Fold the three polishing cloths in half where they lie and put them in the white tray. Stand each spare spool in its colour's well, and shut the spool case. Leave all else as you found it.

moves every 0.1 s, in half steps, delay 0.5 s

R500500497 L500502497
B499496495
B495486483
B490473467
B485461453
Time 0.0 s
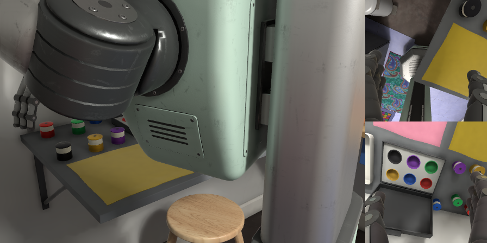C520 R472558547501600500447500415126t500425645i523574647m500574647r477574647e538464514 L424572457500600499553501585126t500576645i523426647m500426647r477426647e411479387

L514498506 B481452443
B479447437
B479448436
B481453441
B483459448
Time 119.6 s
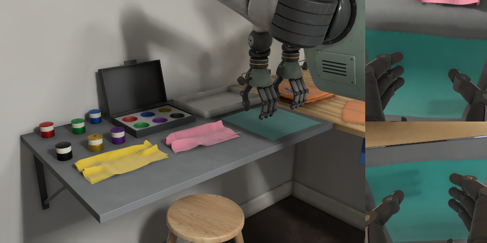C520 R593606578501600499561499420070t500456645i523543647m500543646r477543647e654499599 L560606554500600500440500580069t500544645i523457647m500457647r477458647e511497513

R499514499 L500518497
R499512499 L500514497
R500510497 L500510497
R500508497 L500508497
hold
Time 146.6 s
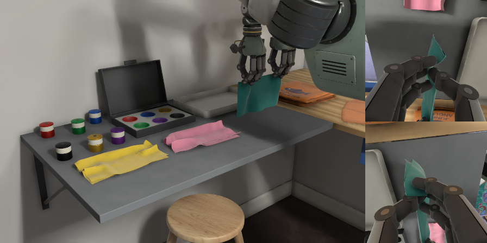C520 R586581583500600500560500420000t500489645i523490642m500505648r477493643e655486595 L555581561500600500440500580000t500512645i523506641m500495648r477505643e510483507

B505501500
B507501500
B507501500
B508501499
B509501499
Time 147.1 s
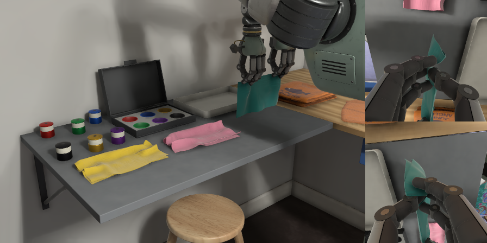C520 R586581583500600500560500420000t500489645i523490642m500505648r477493643e654486596 L554581561500600500440500580000t500512645i523506641m500494648r477505643e510483507

B510502500
B510502500
B510502500
B510501500
B510501500
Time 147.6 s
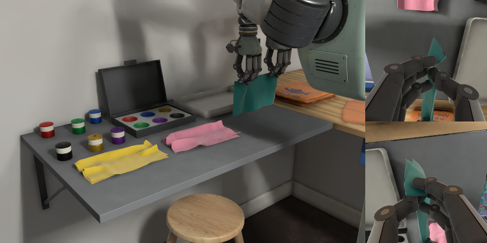C520 R583581586500600500560500420000t500489645i523490642m500505648r477493643e652486598 L552581564500600500440500580000t500512645i523506641m500494648r477505643e508483510

L500500497 B510501500
B510502500
B509502500
B508502500
B506501500
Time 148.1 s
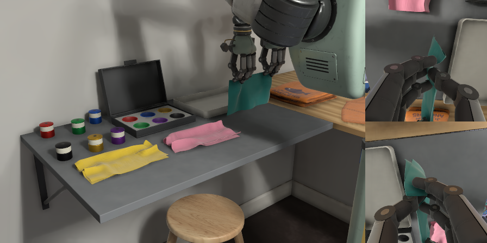C520 R579581590500600500560500420000t500489645i523490642m500505648r477493643e648486602 L548581568500600500440500580000t500512645i523506641m500494648r477505643e504483514

B504501499
B502500499
B502500499
hold
B501501500
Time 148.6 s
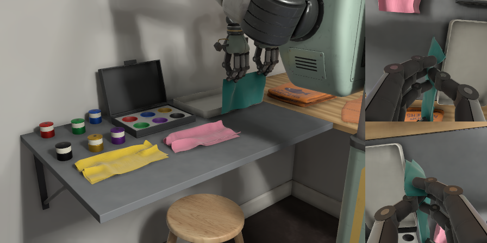C520 R574582594500600500560500420000t500489645i523490642m500505648r477493643e644486606 L543581572500600499440501580000t500512645i523506641m500494648r477505643e499483518

hold
hold
hold
hold
hold
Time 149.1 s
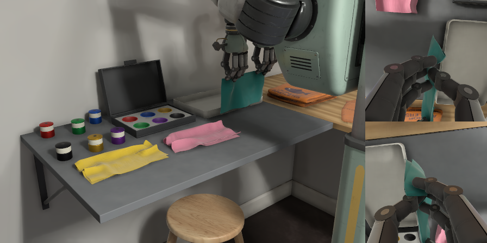C520 R573581595500600500560500420000t500489645i523490642m500505648r477493643e644485607 L542581573500600500440500580000t500512645i523506641m500494648r477505643e498483519

hold
hold
hold
hold
hold
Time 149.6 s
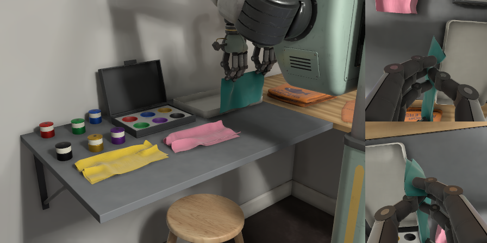C520 R573581595500600500560500420000t500489645i523490642m500505648r477493643e643485607 L542581573500600500440500580000t500512645i523506641m500494648r477505643e498482519

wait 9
R498502504 L497502503
R493504510 L490504510
R487506518 L484506518
R481508526 L482508525
R478510532 L479510531
R477514533 L477514533
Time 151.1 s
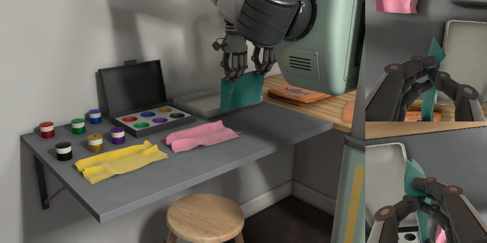C520 R573581595500600500560500420000t500489645i523490642m500505648r477493643e643485607 L542581573500600500440500580000t500512645i523506641m500494648r477505643e498482519

R476518536 L474518536501500501500
R475522538 L474522536
R474526539 L474526536
R472530537 L472530537
R474534539 L471534539
